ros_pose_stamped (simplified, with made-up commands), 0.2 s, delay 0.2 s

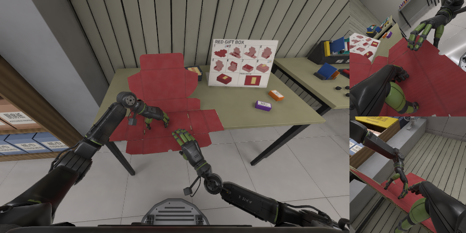R 400 -15 792, 72 48 -49, 41 27 87, 96, tips 15 -13 123, 21 105 125, 4 106 125, -12 107 121, -28 103 103. L 498 91 797, 2 0 -100, -19 98 -1, 70, tips 15 -3 124, 21 -89 125, 4 -88 125, -12 -90 122, -28 -91 108. Base. Head 0 49. Camera 96 0 1333, 66 0 -75, 0 -100 0
right_pose: {position: {x: 0.4001, y: -0.0151, z: 0.7923}, orientation: {x: 0.409, y: 0.761, z: 0.444, w: 0.237}}
right_gripper: {position: 0.0960}
right_thumb: {thumb_x: 0.0149, thumb_y: -0.0125, thumb_z: 0.1226}
right_index: {index_x: 0.0208, index_y: 0.1045, index_z: 0.1246}
right_middle: {middle_x: 0.0043, middle_y: 0.1060, middle_z: 0.1251}
right_ring: {ring_x: -0.0125, ring_y: 0.1070, ring_z: 0.1214}
right_little: {little_x: -0.0280, little_y: 0.1034, little_z: 0.1028}
left_pose: {position: {x: 0.4983, y: 0.0909, z: 0.7966}, orientation: {x: -0.096, y: 0.995, z: -0.002, w: 0.011}}
left_gripper: {position: 0.0703}
left_thumb: {thumb_x: 0.0154, thumb_y: -0.0033, thumb_z: 0.1239}
left_index: {index_x: 0.0210, index_y: -0.0890, index_z: 0.1251}
left_middle: {middle_x: 0.0042, middle_y: -0.0882, middle_z: 0.1247}
left_ring: {ring_x: -0.0125, ring_y: -0.0899, ring_z: 0.1216}
left_little: {little_x: -0.0277, little_y: -0.0914, little_z: 0.1083}
base: {forward: 0.0000, left: 0.0000, turn_left: 0.000}
head: {pan: 0.001, tilt: 0.851}

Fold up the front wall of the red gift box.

right_pose: {position: {x: 0.3993, y: -0.0160, z: 0.8029}, orientation: {x: 0.410, y: 0.761, z: 0.444, w: 0.236}}
right_thumb: {thumb_x: 0.0149, thumb_y: -0.0127, thumb_z: 0.1234}
right_index: {index_x: 0.0208, index_y: 0.1064, index_z: 0.1243}
right_middle: {middle_x: 0.0043, middle_y: 0.1053, middle_z: 0.1254}
right_ring: {ring_x: -0.0125, ring_y: 0.1073, ring_z: 0.1219}
right_little: {little_x: -0.0283, little_y: 0.1049, little_z: 0.1024}
left_pose: {position: {x: 0.4966, y: 0.0930, z: 0.7844}, orientation: {x: -0.096, y: 0.995, z: 0.002, w: 0.007}}
left_gripper: {position: 0.0700}
left_thumb: {thumb_x: 0.0143, thumb_y: -0.0045, thumb_z: 0.1250}
left_index: {index_x: 0.0210, index_y: -0.0894, index_z: 0.1252}
left_middle: {middle_x: 0.0041, middle_y: -0.0903, middle_z: 0.1258}
left_ring: {ring_x: -0.0125, ring_y: -0.0897, ring_z: 0.1216}
left_little: {little_x: -0.0276, little_y: -0.0921, little_z: 0.1083}
base: {forward: 0.0001, left: 0.0001, turn_left: 0.000}
head: {pan: 0.003, tilt: 0.851}
